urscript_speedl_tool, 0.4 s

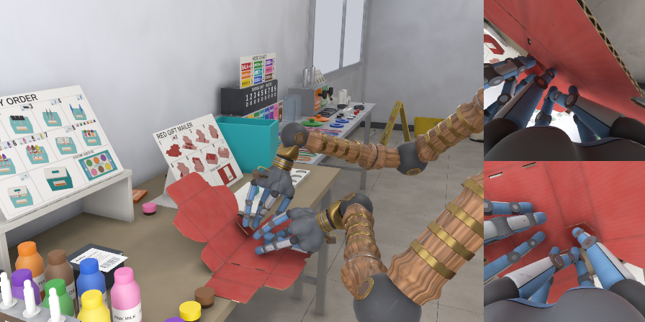R 51 567 1247, -37 91 -17, -8 15 99, 0, tips 0 27 161, 33 3 190, -1 36 190, -32 4 190. L 77 598 1162, -77 54 34, 49 84 -23, 0, tips 0 -28 160, 32 -5 190, -1 -36 190, -31 -4 190. Base. Camera 1377, 0 29 96, 100 0 0

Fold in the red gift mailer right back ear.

speedl(in_tool([-0.076, 0.088, -0.095, 0.12, -0.03, -0.30]), a=5) # right
rq_move(255) # right
set_thumb([0.000, 0.000, 0.000]) # right
set_index([0.002, 0.004, 0.001]) # right
set_middle([0.000, 0.000, 0.000]) # right
set_ring([0.000, 0.000, 0.000]) # right
speedl(in_tool([0.000, 0.000, 0.000, 0.00, 0.00, 0.00]), a=5) # left
rq_move(255) # left
set_thumb([0.000, 0.000, 0.000]) # left
set_index([-0.002, 0.000, -0.004]) # left
set_middle([0.000, 0.000, 0.000]) # left
set_ring([-0.002, 0.000, -0.003]) # left
set_base([0.000, 0.000, 0.000])
